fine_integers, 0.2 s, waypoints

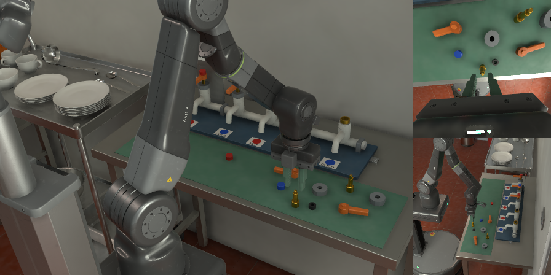R 430 -170 77, 0 0 -100, 0 -100 0, 26. Base. Camera -482 -611 894, 66 51 -55, 56 -82 -9
42995,-17033,7697,-31366,-17,69,2591,0,0,0

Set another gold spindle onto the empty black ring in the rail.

43015,-17138,7654,-31437,138,3,2591,-16,0,-2
